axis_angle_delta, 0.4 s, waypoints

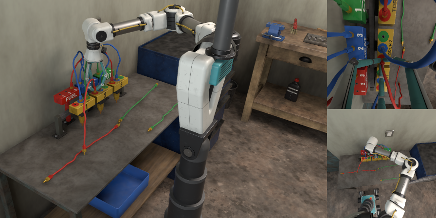R 605 -173 177, 1 1 -100, -89 46 0, 7, tips 0 -7 198, 9 6 199, -11 6 199. Base. Camera -290 876 929, 38 -76 -53, -87 -49 8

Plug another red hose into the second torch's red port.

position: 0.0 -0.1 -2.1; rotation: -0.95 0.29 0.15 0.5; gripper: 3.8; thumb: 0.0 2.7 -1.3; index: -3.5 -2.1 -2.0; middle: 3.7 -2.1 -2.1
base: 0.0 0.0 0.0
